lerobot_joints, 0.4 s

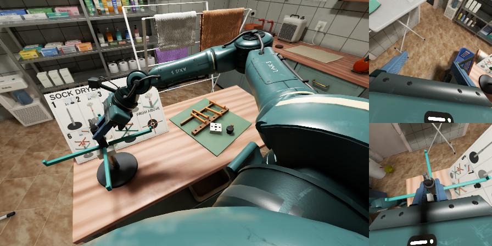R joints 97 50 -108 106 -64 31 -33, 498 -79 218, 25 72 -65, 95 -32 0, 22. L joints 59 121 -54 138 -109 43 48, 374 445 327, 76 14 -63, 18 -98 0, 110. Torso joints 473. Base. Head -43 44. Camera 88 -57 556, 53 -50 -69, -69 -73 0
{"right_j1.pos": 97.5, "right_j2.pos": 50.5, "right_j3.pos": -108.2, "right_j4.pos": 105.9, "right_j5.pos": -63.5, "right_j6.pos": 30.7, "right_j7.pos": -33.2, "right_grip.pos": 20, "left_j1.pos": 58.7, "left_j2.pos": 121.4, "left_j3.pos": -54.2, "left_j4.pos": 137.7, "left_j5.pos": -108.5, "left_j6.pos": 43.3, "left_j7.pos": 47.6, "left_grip.pos": 100, "t1.pos": 473.5, "forward.pos": 0.0, "left.pos": 0.0, "turn_left.pos": 0.0, "pan.pos": -43.5, "tilt.pos": 43.5}

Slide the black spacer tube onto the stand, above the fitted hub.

{"right_j1.pos": 97.9, "right_j2.pos": 50.3, "right_j3.pos": -108.3, "right_j4.pos": 105.9, "right_j5.pos": -63.7, "right_j6.pos": 31.1, "right_j7.pos": -32.6, "right_grip.pos": 34, "left_j1.pos": 58.7, "left_j2.pos": 121.5, "left_j3.pos": -54.1, "left_j4.pos": 137.7, "left_j5.pos": -108.3, "left_j6.pos": 43.4, "left_j7.pos": 47.5, "left_grip.pos": 100, "t1.pos": 473.1, "forward.pos": 0.1, "left.pos": 0.0, "turn_left.pos": 0.0, "pan.pos": -43.5, "tilt.pos": 43.5}
